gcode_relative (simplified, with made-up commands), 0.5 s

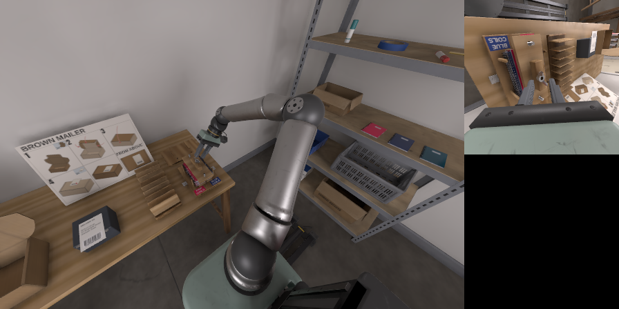R 500 -87 947, 2 66 -75, 5 75 66, 30. Base. Camera -4 101 1490, 55 -42 -72, -60 -80 0

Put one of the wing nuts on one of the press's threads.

G91 G1 X0.2 Y18.1 Z4.9 A-33.0 B1.0 C-2.0 S30.2
